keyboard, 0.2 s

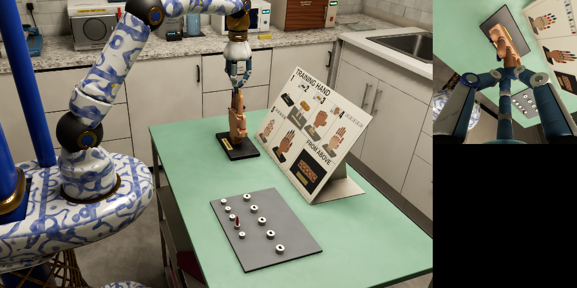R 70 474 1174, 1 100 1, 68 0 -73, 0, tips 0 -5 145, 7 4 145, -6 4 145. Base. Camera 715, 0 52 86, 100 -1 0

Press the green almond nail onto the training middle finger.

> r7
